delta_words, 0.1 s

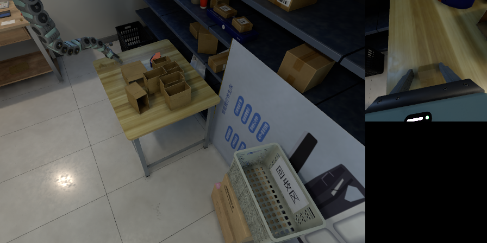R -591 1255 1674, 51 82 27, 48 0 -88, 77. Base. Camera 2024, 0 80 60, 100 0 0

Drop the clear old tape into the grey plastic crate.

R right 0 tipaway 0 close 40 B500500500
